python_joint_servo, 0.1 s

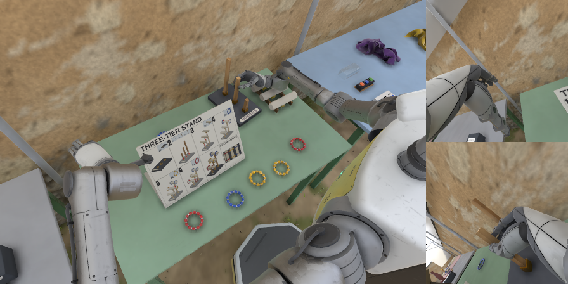R joints 23 36 2 58 127 -57 -7, 702 -359 142, 17 99 -2, 99 -17 4, 11, tips 16 35 134, 25 62 135, 6 62 136, -11 61 131. L joints 45 82 -33 105 -125 51 -137, 681 380 377, 37 0 -93, -93 0 -37, 104, tips 9 10 133, 25 -112 135, 6 -113 135, -11 -113 131. Torso joints 839. Base. Camera 217 466 1038, 33 -45 -83, -77 -64 4
right.servo_j([0.397, 0.632, 0.040, 1.009, 2.209, -0.997, -0.126])
right.gripper.move(0.011)
right.move_thumb(0.016, 0.035, 0.134)
right.move_index(0.025, 0.062, 0.135)
right.move_middle(0.006, 0.062, 0.136)
right.move_ring(-0.011, 0.061, 0.131)
left.servo_j([0.786, 1.428, -0.575, 1.833, -2.186, 0.893, -2.391])
left.gripper.move(0.104)
left.move_thumb(0.009, 0.010, 0.133)
left.move_index(0.025, -0.112, 0.135)
left.move_middle(0.006, -0.113, 0.135)
left.move_ring(-0.011, -0.113, 0.131)
torso.move(0.839)
base.move(0.000, 0.000, 0.000)

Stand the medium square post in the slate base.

right.servo_j([0.404, 0.625, 0.045, 0.986, 2.208, -1.011, -0.141])
right.gripper.move(0.000)
right.move_thumb(0.017, 0.059, 0.125)
right.move_index(0.023, 0.048, 0.129)
right.move_middle(0.007, 0.056, 0.133)
right.move_ring(-0.011, 0.057, 0.129)
